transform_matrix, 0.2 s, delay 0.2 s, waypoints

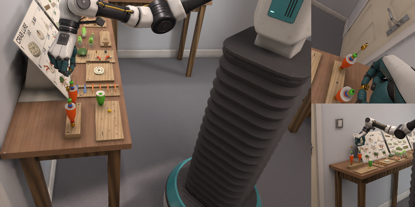R 567 -458 182, 0 0 -100, 83 56 0, 0, tips 18 34 106, 19 56 108, 6 43 67, -9 40 60, -21 40 54. Base. Camera 949 247 691, -61 -49 -62, -69 72 10
matrix: -0.562 0.827 0.004 0.567 0.827 0.562 -0.004 -0.458 -0.005 0.001 -1.000 0.182; gripper: 0.000; thumb: 0.018 0.034 0.106; index: 0.019 0.056 0.108; middle: 0.006 0.043 0.067; ring: -0.009 0.040 0.060; little: -0.021 0.040 0.054
base: 0.000 0.000 0.000

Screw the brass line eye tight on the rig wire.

matrix: 0.097 0.995 0.002 0.565 0.995 -0.097 0.000 -0.458 0.000 0.002 -1.000 0.181; gripper: 0.001; thumb: 0.019 0.041 0.103; index: 0.020 0.049 0.104; middle: 0.006 0.044 0.063; ring: -0.010 0.042 0.057; little: -0.021 0.041 0.051
